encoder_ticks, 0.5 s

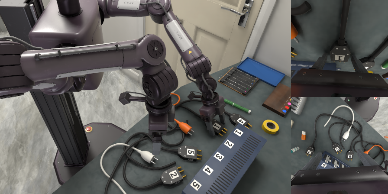R joints 7 133 7 126 -72 42 132, 351 -353 1020, 0 0 -100, 0 100 0, 110. L joints 98 -11 -124 58 -38 8 128, 618 -159 800, 35 -32 -88, 67 74 0, 74. Torso joints 627. Camera 326 -757 1609, -1 68 -73, 100 3 1
2133,3564,2125,3478,1225,2531,3553,110,3166,1922,636,2711,1617,2144,3506,74,627

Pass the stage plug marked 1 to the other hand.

2132,3564,2124,3477,1225,2531,3552,110,3165,1921,635,2709,1616,2146,3506,35,627
